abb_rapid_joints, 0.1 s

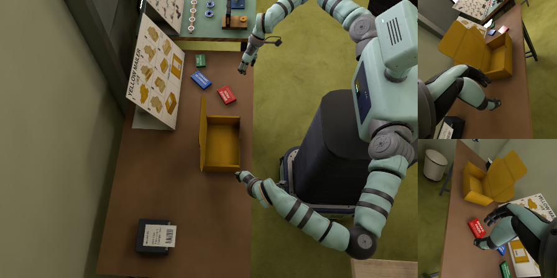R joints 56 75 -47 113 102 -64 17, 479 -221 975, 1 0 -100, 65 76 1, 40, tips 13 13 104, 17 66 105, 4 66 105. L joints 46 80 -37 105 115 -66 -3, 486 289 979, 1 1 -100, -63 78 0, 40, tips 13 -13 104, 18 -66 105, 4 -66 105. Torso joints 252. Base. Camera 555 677 2183, 6 -42 -90, -100 -4 -4
T_ROB_R: MoveAbsJ [55.7,74.7,-47.0,113.1,102.4,-63.7,16.5], vmax, fine, tool0;
T_ROB_R: g_MoveTo 40.3;
T_ROB_R: Set_thumb [12.7,12.7,104.3];
T_ROB_R: Set_index [17.4,65.7,104.9];
T_ROB_R: Set_middle [3.7,65.6,105.0];
T_ROB_L: MoveAbsJ [45.7,79.8,-36.8,105.1,115.4,-65.6,-2.7], vmax, fine, tool0;
T_ROB_L: g_MoveTo 40.1;
T_ROB_L: Set_thumb [13.0,-13.3,104.4];
T_ROB_L: Set_index [18.1,-65.7,105.3];
T_ROB_L: Set_middle [3.6,-66.1,105.1];
Set_torso [252.5];
Set_base [0.0,0.0,0.0];

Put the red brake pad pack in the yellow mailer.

T_ROB_R: MoveAbsJ [56.5,73.7,-47.5,112.6,102.1,-64.4,17.2], vmax, fine, tool0;
T_ROB_R: g_MoveTo 40.5;
T_ROB_R: Set_thumb [12.7,12.8,104.4];
T_ROB_R: Set_index [17.4,65.5,104.9];
T_ROB_R: Set_middle [3.8,65.4,105.0];
T_ROB_L: MoveAbsJ [45.5,79.4,-36.8,103.9,116.1,-65.8,-3.9], vmax, fine, tool0;
T_ROB_L: g_MoveTo 39.8;
T_ROB_L: Set_thumb [13.0,-13.3,104.5];
T_ROB_L: Set_index [18.1,-65.5,105.3];
T_ROB_L: Set_middle [3.5,-66.8,105.3];
Set_base [23.8,27.3,-0.3];
